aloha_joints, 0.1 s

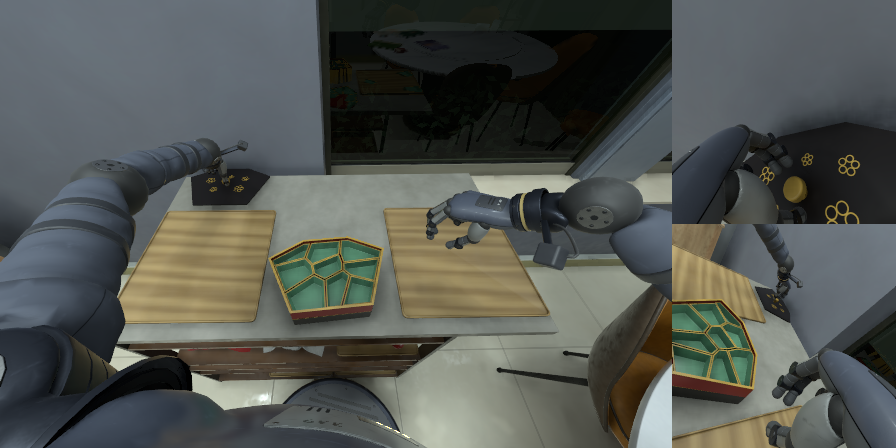R joints 57 60 -54 123 87 -56 -8, 453 -128 1022, 6 18 -98, 43 88 19, 23, tips 15 28 124, 24 66 126, 7 66 125, -10 41 66, -21 39 60. L joints 78 42 -113 36 69 -36 63, 701 565 847, 7 7 -100, -72 -68 -10, 43, tips 15 -18 125, 24 -76 125, 7 -76 125, -10 -40 66, -21 -40 59. Torso joints 712. Base. Head 13 51. Camera 125 17 1418, 62 14 -77, 22 -97 0
[1.370, 0.727, -1.970, 0.627, 1.207, -0.625, 1.093, 0.45, 0.015, -0.018, 0.125, 0.024, -0.076, 0.125, 0.007, -0.076, 0.125, -0.010, -0.040, 0.066, -0.021, -0.040, 0.059, 0.991, 1.050, -0.950, 2.147, 1.523, -0.979, -0.145, 0.24, 0.015, 0.028, 0.124, 0.024, 0.066, 0.126, 0.007, 0.066, 0.125, -0.010, 0.041, 0.066, -0.021, 0.039, 0.060, 0.712, 0.000, 0.000, 0.000, 0.226, 0.886]

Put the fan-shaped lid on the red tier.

[1.333, 0.702, -1.956, 0.576, 1.217, -0.599, 1.080, 0.45, 0.015, -0.017, 0.125, 0.024, -0.076, 0.125, 0.007, -0.076, 0.125, -0.010, -0.040, 0.065, -0.021, -0.040, 0.060, 0.991, 1.050, -0.950, 2.147, 1.523, -0.979, -0.145, 0.24, 0.015, 0.027, 0.124, 0.024, 0.066, 0.126, 0.007, 0.066, 0.125, -0.010, 0.041, 0.065, -0.022, 0.039, 0.059, 0.712, 0.000, 0.000, 0.000, 0.224, 0.886]
